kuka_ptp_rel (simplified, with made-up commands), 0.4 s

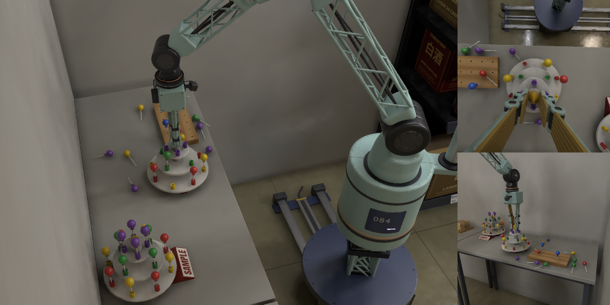R joints 87 31 101 0 48 167, 66 -749 189, -1 0 -100, 96 28 0, 26. Torso joints 50. Base. Camera 1372 -430 1397, -72 -7 -69, -11 99 0

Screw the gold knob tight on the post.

PTP_REL {A1 0.16, A2 -0.14, A3 0.24, A4 0.20, A5 -0.34, A6 -0.33}
GRIP(40.7)
